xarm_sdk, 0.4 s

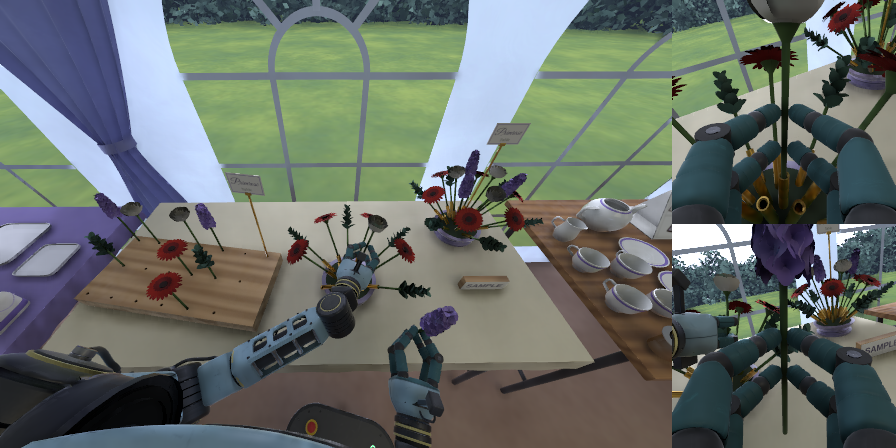R 320 -102 182, 100 0 7, 1 -99 -16, 2, tips 19 -9 131, 19 9 132, -19 9 131, -19 -9 131. L 519 36 168, 96 -13 -24, -17 -97 -17, 5, tips 19 11 131, 19 -10 132, -19 -10 132, -19 11 131. Base. Camera 130 19 682, 67 17 -72, 24 -97 0
right.set_servo_cartesian([319.6, -102.1, 182.0, -66.4, -80.0, -113.3])
right.set_gripper_position(16)
right.move_thumb(18.8, -9.0, 131.2)
right.move_index(18.6, 9.3, 131.6)
right.move_middle(-18.6, 9.5, 130.9)
right.move_ring(-18.6, -9.0, 131.4)
left.set_servo_cartesian([519.5, 35.5, 168.0, -145.4, -72.9, -43.4])
left.set_gripper_position(40)
left.move_thumb(18.8, 11.2, 131.4)
left.move_index(18.6, -10.2, 131.7)
left.move_middle(-18.6, -10.3, 131.6)
left.move_ring(-18.6, 10.9, 131.2)
base.move(0.0, 0.0, 0.0)

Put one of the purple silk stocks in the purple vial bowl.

right.set_servo_cartesian([320.4, -101.4, 182.7, -65.9, -80.0, -113.8])
right.set_gripper_position(0)
right.move_thumb(18.8, -6.0, 129.8)
right.move_index(18.6, 2.3, 128.6)
right.move_middle(-18.6, 5.2, 129.2)
right.move_ring(-18.6, -4.0, 129.4)
left.set_servo_cartesian([448.2, 56.6, 178.6, -145.9, -75.6, -40.5])
left.set_gripper_position(125)
left.move_thumb(18.8, 15.8, 131.5)
left.move_index(18.6, -17.2, 131.7)
left.move_middle(-18.6, -16.3, 131.6)
left.move_ring(-18.6, 15.3, 131.3)
base.move(0.0, -0.1, 0.0)
